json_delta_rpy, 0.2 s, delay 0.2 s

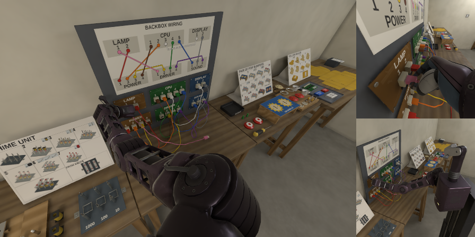R 590 -511 1118, 51 -45 -73, -65 -76 1, 4, tips 11 30 103, 12 55 106, 6 38 53, -8 36 47, -18 35 43. Base. Head -65 43. Camera 82 -75 1629, 31 -66 -68, -90 -43 0

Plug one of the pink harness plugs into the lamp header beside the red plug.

{"arm": {"position": {"x": -1.7, "y": 1.5, "z": 0.6}, "grip": 0.12, "thumb": {"thumb_x": -1.8, "thumb_y": -8.3, "thumb_z": 1.9}, "index": {"index_x": -1.0, "index_y": 10.3, "index_z": 1.7}}}
